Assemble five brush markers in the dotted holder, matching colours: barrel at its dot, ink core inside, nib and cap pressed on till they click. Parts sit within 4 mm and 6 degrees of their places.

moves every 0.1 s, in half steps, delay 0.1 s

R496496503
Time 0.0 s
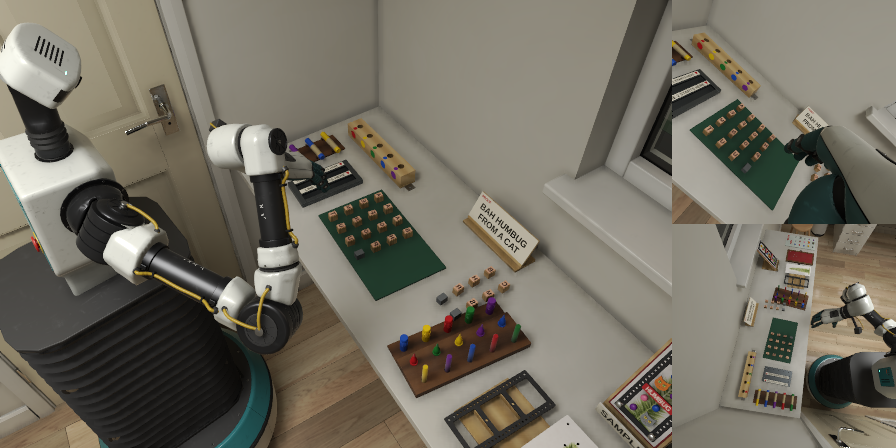C547 R464696451500600500580500560096t515488623i521606624m504606625r487607622l472604602e455703381

Rm500498500
Ri498500500m500481499r500489501l500498501
Ri496500500m500456485r500458494l502476507
Ri495500500m502445462r502437467l506446496
Rm502459456r503450448l507439468
Ri498500500m502483469r502477457l505462455
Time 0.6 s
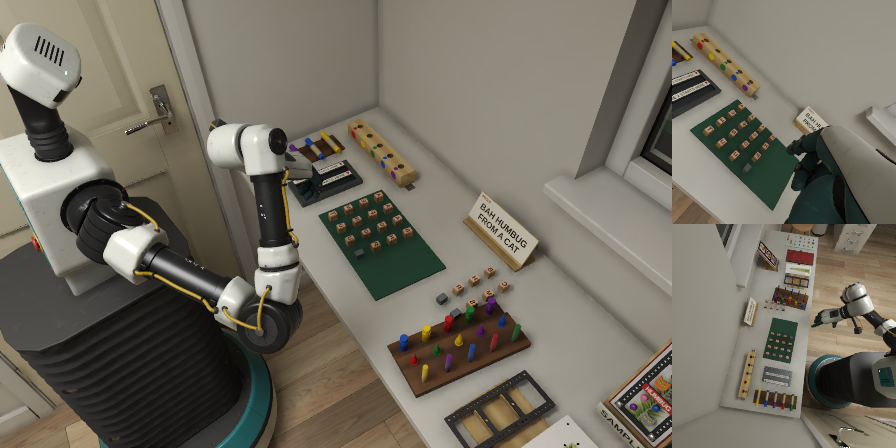C547 R464696451500600500580500560073t515488623i516605624m505548591r489543590l477549597e455703382

Rl501489465
Rm500499494l500500486
Rm500500496r500500498l500502495
R496492501r500500498l500501497
R496482501r500500498e494484489
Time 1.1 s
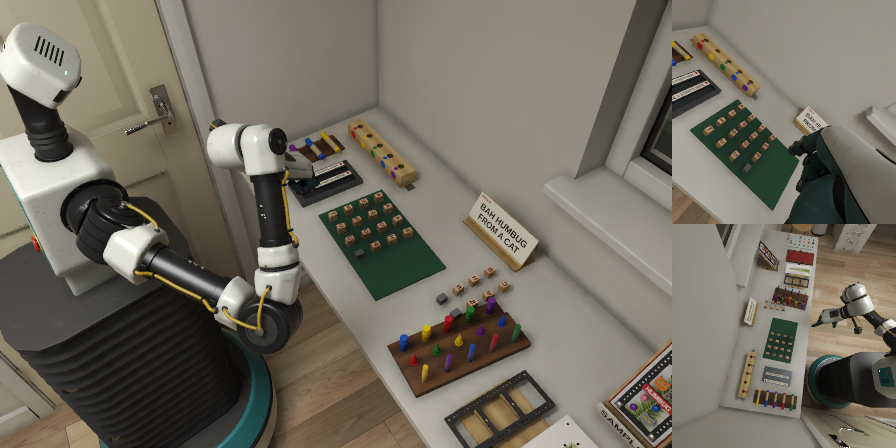C547 R464696451500600500580500560072t515488623i515605624m506544575r490539569l478539561e455703382

R496470501r500500498l501500499e492472489
R496458501l501500499e489462488
R494452501500500498500e488456490
R496442501r500501499e491452496
R498436500e493448495
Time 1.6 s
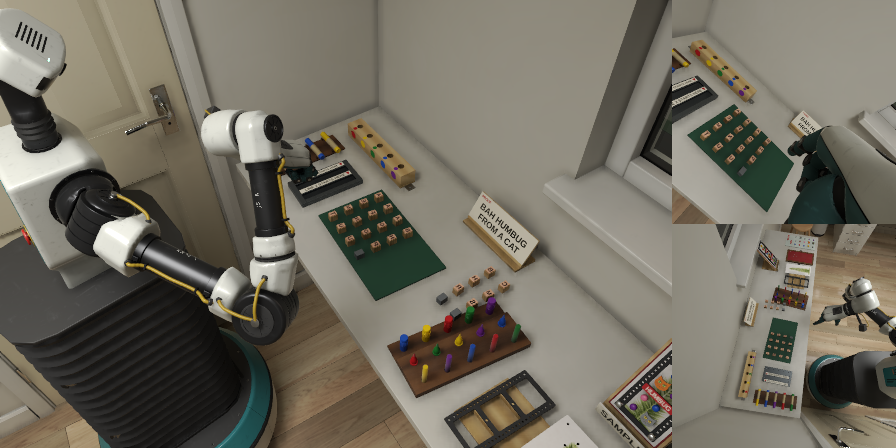C547 R464686450501600500580499560072t515488623i515605624m506544575r490539567l479539560e454694382

R498442502502500500500r500501499e491450494
R496448501e490452490
R494444499e491448487
R491436498502500498500e491444485
R491438498e491444485
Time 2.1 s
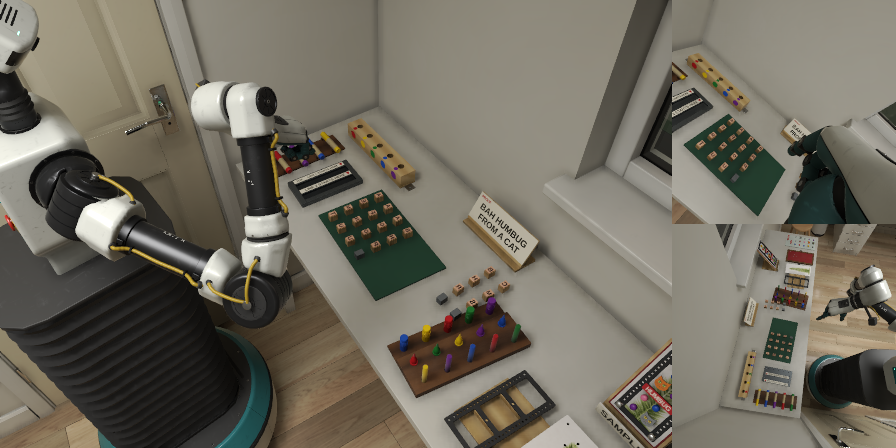C547 R463671450501600502580498560072t515488623i515605624m506544575r490540567l479539560e453681383

R492438500501500496500e493444485
R494440499e493444487
R494440499e493444485
R494440499500500498500e493444485
R494440499e493444487
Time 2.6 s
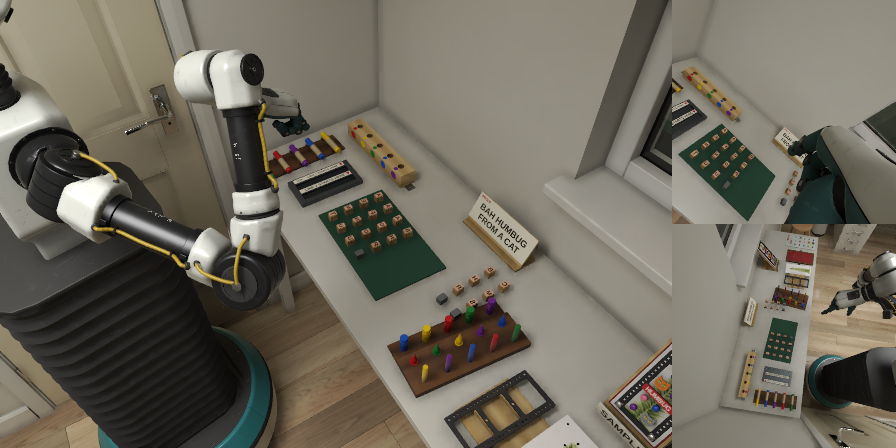C547 R462656449503600503579495561072t515488623i515605624m506544575r490540567l479539560e452667382

R494444501500502498500e493446487
R494446501500502500500e493448487
R495452503500500500500e493450485
R496460503e489454478
R496474503e492468479
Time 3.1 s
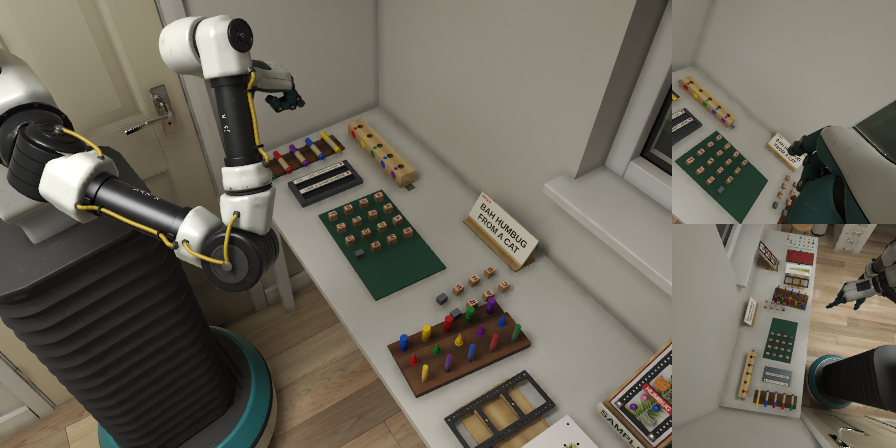C547 R462644448504600503580495560072t515488623i515605624m506544575r490540567l479539560e451655381

hold
hold
hold
hold
hold
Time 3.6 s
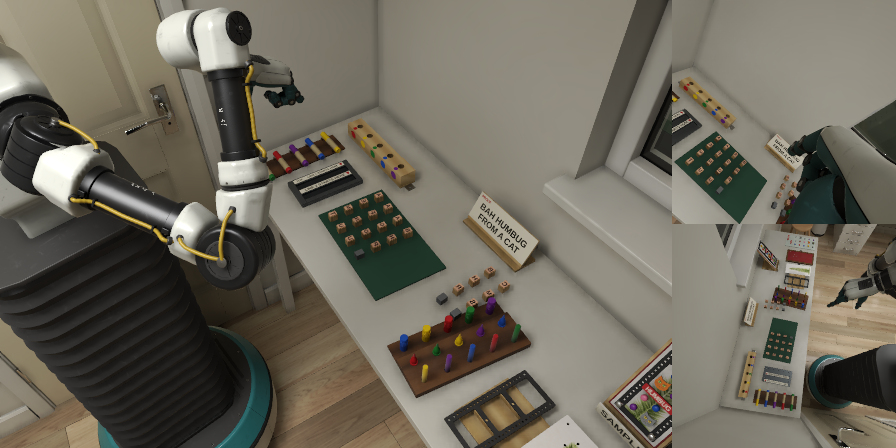C547 R462643448504600504580494560072t515488623i515605624m506544575r490540567l479539560e451653381

hold
hold
R497496505502500500500
R494498509504498501500
R491500516505496505500
R486502523508492509500
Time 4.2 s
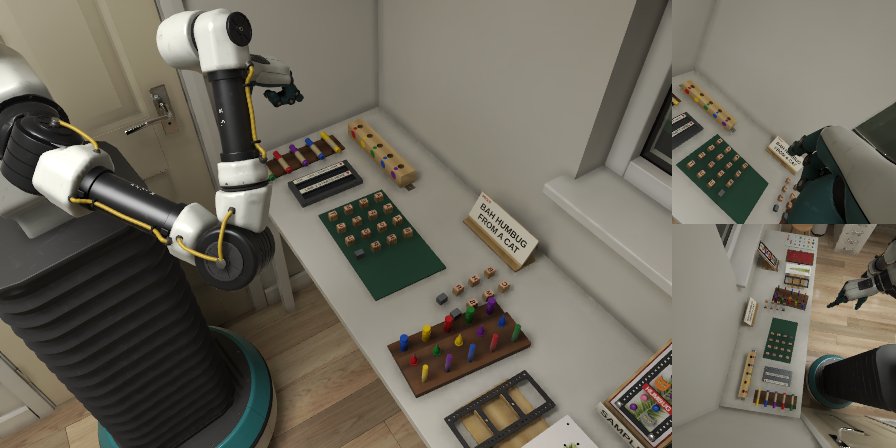C547 R461643450503600506579494561072t515488623i515605624m506544575r490540567l479539560e450654380

R483504528510490510500
R480506533515490511500
R475506536517488515500
R471506540520488518500
R466502544523488522500
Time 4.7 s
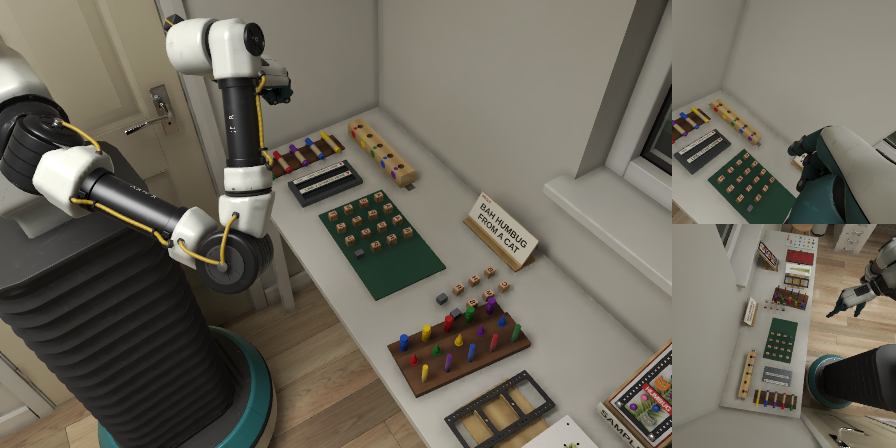C547 R455646458490598519573495568072t515488623i515605624m506544575r490540567l479539560e449658381

R462502546526486525500
R458498547527486531500
R457492548529488535500
R456486546535490540500
R456480544535492544500
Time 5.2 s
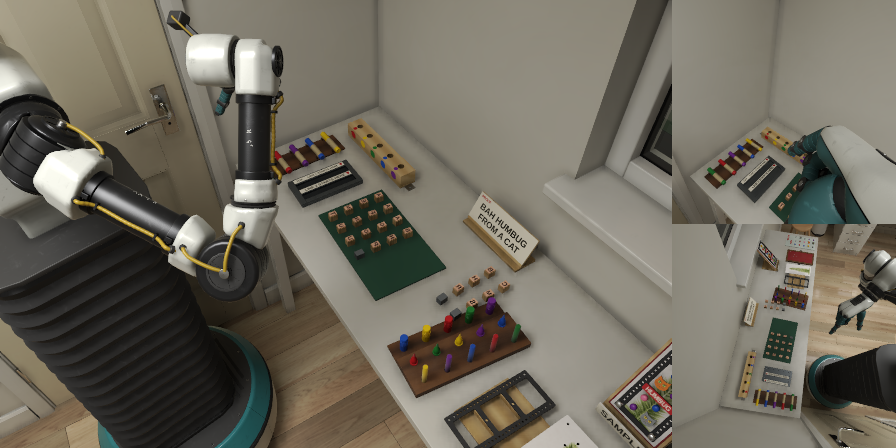C547 R444645470461583539567496575072t515488623i515606624m506544575r490540567l479539560e446665381

R459474541537494550500
R463464540540496555500
R473458536541500561500
R484452530540504565500
R495448524539506572500
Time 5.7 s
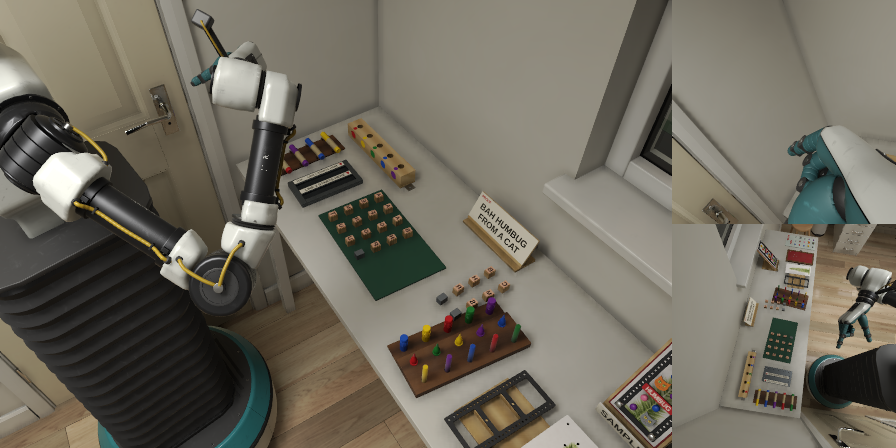C547 R435634480429537560565503576072t515488623i515606624m506544575r490540567l479539560e440674380

R507446517540510580500
R523448512537512584500
R536450505537514591500
R549458498536514597500
R559468488537512601500
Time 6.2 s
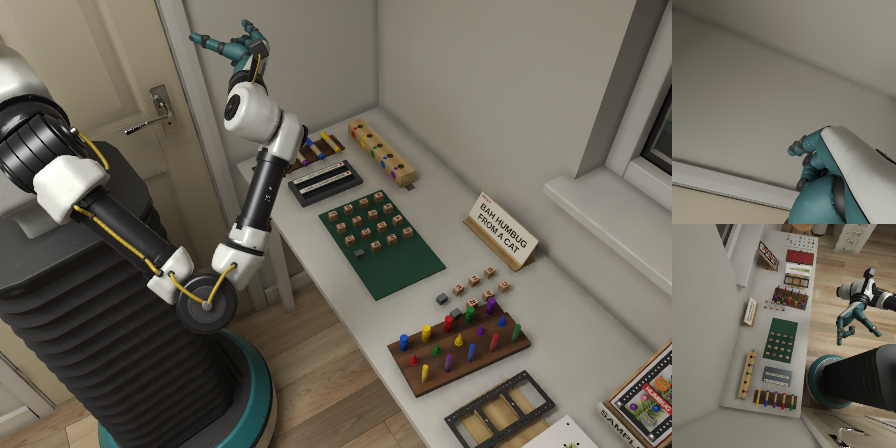C547 R445618481442453567559532574072t515488623i515606624m506544575r490540566l479539560e431684379

R565478481538510607500
R570492474540508606500
R571506465542506608500
R569520460544504605500
R564532454545502601500
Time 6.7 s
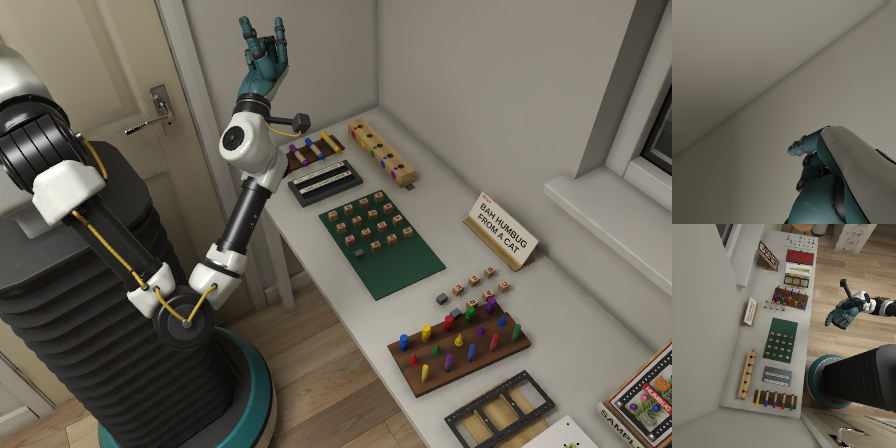C547 R464617473507411545529545585072t515488623i515606624m506544575r490540566l479539560e417695379

R562544451548502596500
R557556448551504594500
R550566445553504591500
R542578445557504591500e442520497
R534588446558506586500e444518497
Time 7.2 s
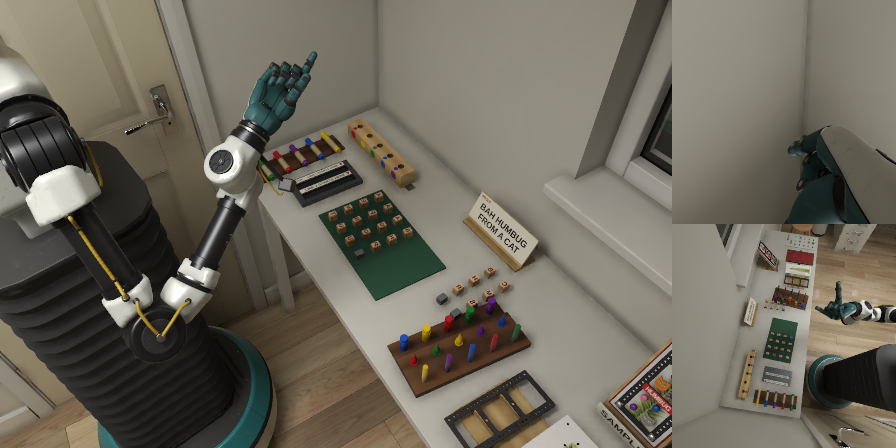C547 R481634456577436506504514599072t515488623i515606624m506544575r490540566l479539560e402701377

R528598445560508584500e444516497
R520606447559510582500e446512495
R511610451559514578500
R501614455558516576500
R492618459556518574500
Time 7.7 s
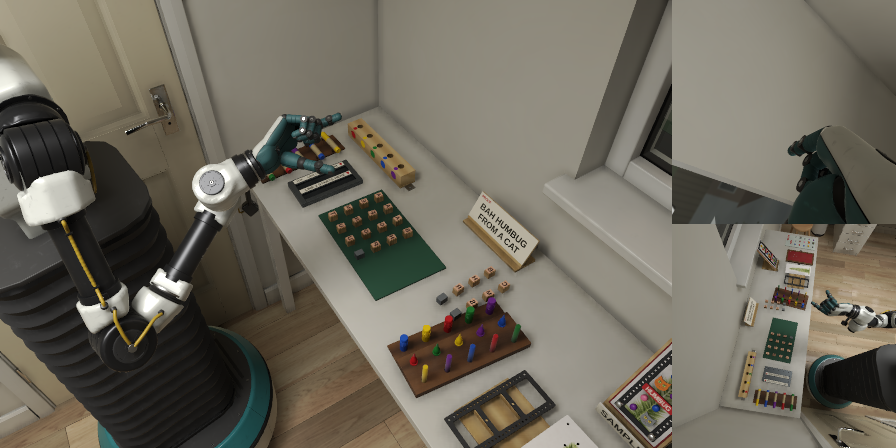C547 R486665441598507481520468593072t515488623i515606624m506544575r490540566l479539560e388704376

R485618464553520571500
R477620468550522567500
R470616471546524564500
R462610473543524563500
R456602476539524560500
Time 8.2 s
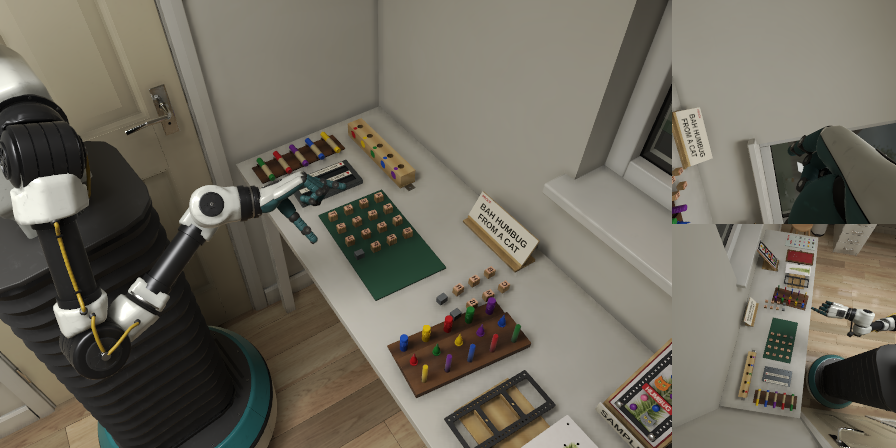C547 R479698432571568482560456567072t515488623i515606624m506544575r490540566l479539560e378703372

R453594481534526556500
R452588483529526553500
R450576486524526548500
R450568486521524543500
R453560489518522539500
